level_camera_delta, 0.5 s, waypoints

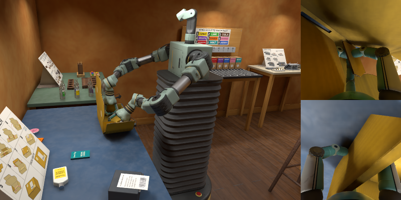R -257 649 1409, 0 100 -1, 34 0 -94, 9, tips 0 -15 133, 8 8 129, -7 8 129. L -211 634 1169, -65 72 -25, 37 1 -93, 0, tips 0 10 132, 5 -5 132, -5 -5 132. Base. Camera 660, 2 35 94, 100 -5 0

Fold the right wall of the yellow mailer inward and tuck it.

R500503500500500500516t500495499i511503502m488503503 L499506498498499502515t500482484i480514477m522514476 B500500500
